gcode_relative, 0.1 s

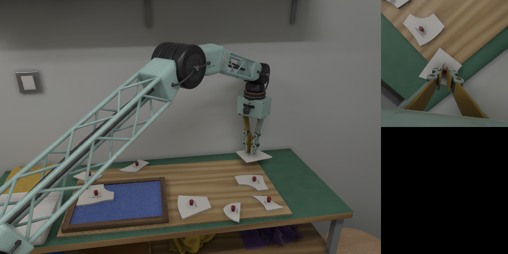R 730 -781 79, 0 0 -100, 77 64 0, 13. Base. Camera -423 -347 691, 91 -13 -39, -15 -99 -1

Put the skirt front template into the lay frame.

G91 G1 X-7.2 Y19.6 Z0.6 A0.0 B0.0 C0.0 S0.2
